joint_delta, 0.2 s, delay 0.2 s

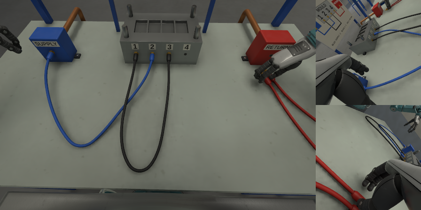R joints 98 60 -97 69 130 -79 -100, 524 -370 25, 9 2 -100, -18 98 0, 27, tips 15 25 124, 24 68 125, 6 68 125. L joints 40 69 5 101 98 -96 -31, 450 420 165, 0 0 -100, -65 76 0, 96, tips 15 12 123, 21 -104 125, 4 -107 125. Torso joints 230. Base. Head 1 59. Camera 168 1 418, 51 1 -86, 2 -100 0

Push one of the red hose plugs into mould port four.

R485495502482501502482501t500500500i500499500m500500500 Lt500500500i500498499m500500500 B500500500 E500500
